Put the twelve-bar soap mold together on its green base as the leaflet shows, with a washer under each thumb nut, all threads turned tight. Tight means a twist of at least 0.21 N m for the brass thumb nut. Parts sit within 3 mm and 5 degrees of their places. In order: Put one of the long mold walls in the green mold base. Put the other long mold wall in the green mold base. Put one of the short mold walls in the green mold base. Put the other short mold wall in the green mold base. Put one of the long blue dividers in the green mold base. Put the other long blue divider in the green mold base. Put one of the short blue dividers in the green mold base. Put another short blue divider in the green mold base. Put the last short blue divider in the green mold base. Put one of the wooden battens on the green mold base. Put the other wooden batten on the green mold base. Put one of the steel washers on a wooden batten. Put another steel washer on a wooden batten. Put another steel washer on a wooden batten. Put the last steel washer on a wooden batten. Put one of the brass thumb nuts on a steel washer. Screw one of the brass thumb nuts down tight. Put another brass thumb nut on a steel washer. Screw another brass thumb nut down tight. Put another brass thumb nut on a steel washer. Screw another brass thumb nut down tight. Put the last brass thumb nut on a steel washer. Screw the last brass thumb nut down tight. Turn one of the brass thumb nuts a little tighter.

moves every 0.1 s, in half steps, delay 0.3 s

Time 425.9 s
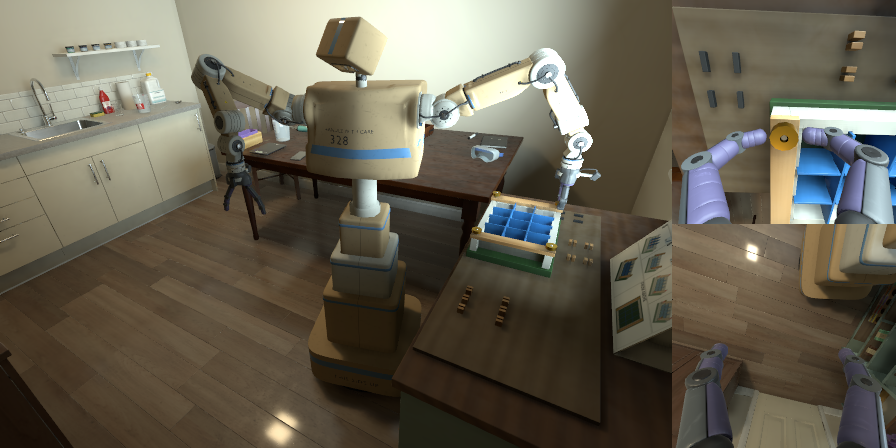C529 R410639535500600500596500471126t500426646i500574647e392530570 L687651533500600500474500404037t500527630i500474631e649537536

L499496502500382500500
L499496502500380500500
L499496502500378500500
L501498503500380500500
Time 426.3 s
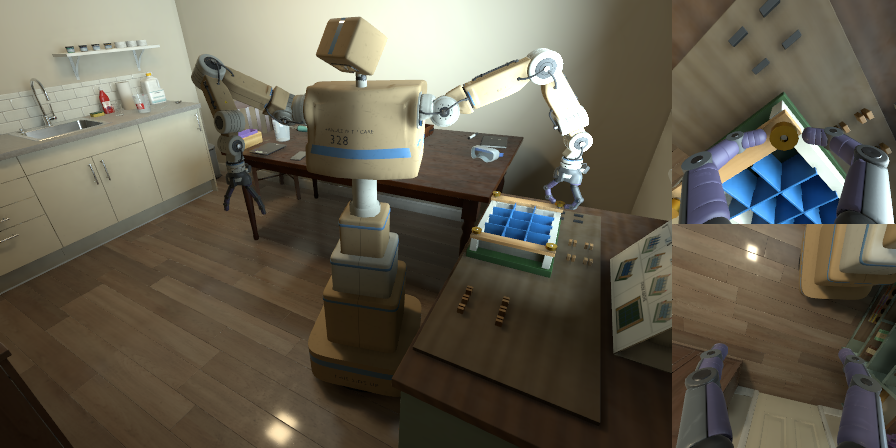C529 R410639535500600500596500471126t500426646i500574647e392530570 L687651533500600499557500418037t500527630i500474631e650536542

L501498503500380500500
L499496502500382500500
L497496501500382500500
L496496502500378500500
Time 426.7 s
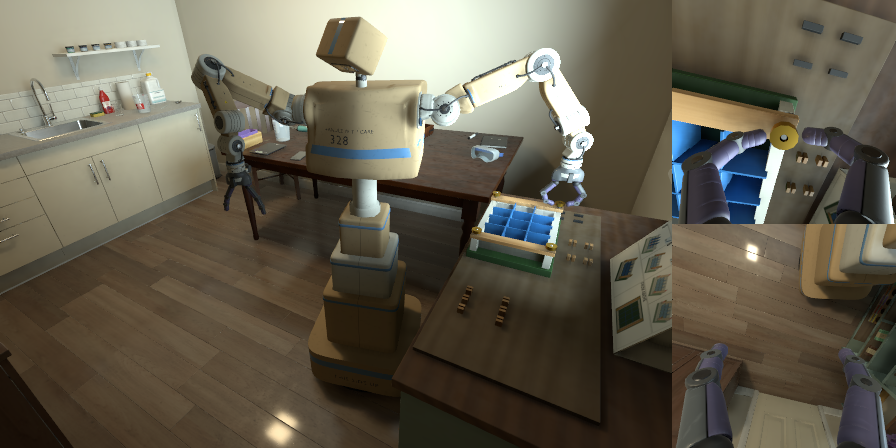C529 R410639535500600500596500471126t500426646i500574647e392530570 L687651533500600499600500493037t500527630i500474631e651537549

L498498503500380500500
L501498503499378502500
L501498503499378502500
L499496502500378500500
